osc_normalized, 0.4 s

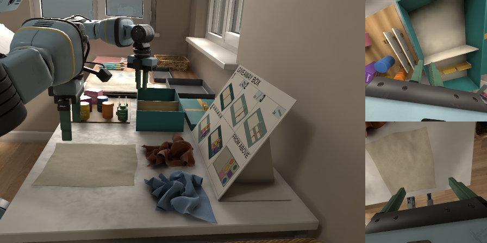R 402 -158 150, 0 0 -100, 0 -100 0, 110. L 578 349 121, 0 0 -100, 85 -53 0, 18. Base. Camera 552 -887 444, 15 92 -35, 99 -14 7

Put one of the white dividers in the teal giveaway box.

[0.000, 0.000, 0.000, 0.000, 0.000, 0.000, -1.00, -0.176, 0.156, -0.005, 0.001, -0.010, 0.433, 0.67, 0.000, 0.000, 0.000]
